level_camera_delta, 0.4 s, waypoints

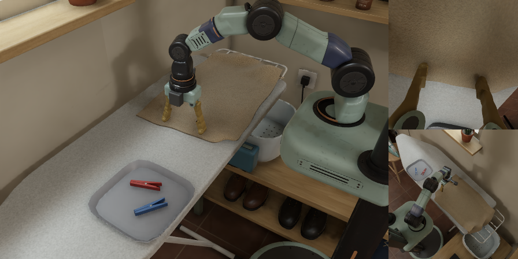R -28 596 754, 0 100 0, 88 0 -48, 100. Camera 1492, 0 64 77, 100 0 0

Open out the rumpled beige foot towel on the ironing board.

R465502458496503503501
